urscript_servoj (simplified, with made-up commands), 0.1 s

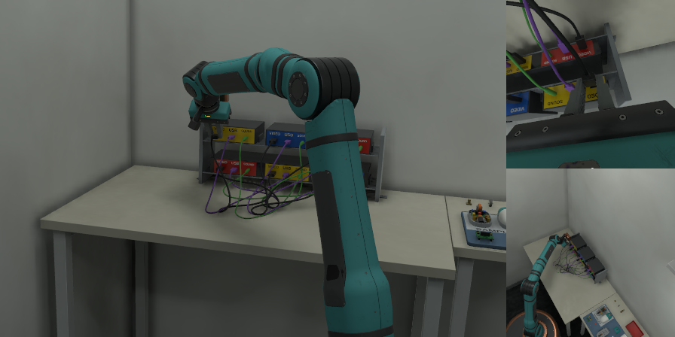R joints -42 15 85 -33 53 57, 762 503 174, 64 -1 -77, 1 100 0, 19. Camera -1082 0 565, 95 20 -25, 21 -98 4
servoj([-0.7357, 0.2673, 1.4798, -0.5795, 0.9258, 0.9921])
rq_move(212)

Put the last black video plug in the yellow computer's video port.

servoj([-0.7287, 0.2783, 1.4714, -0.5760, 0.9216, 0.9851])
rq_move(255)
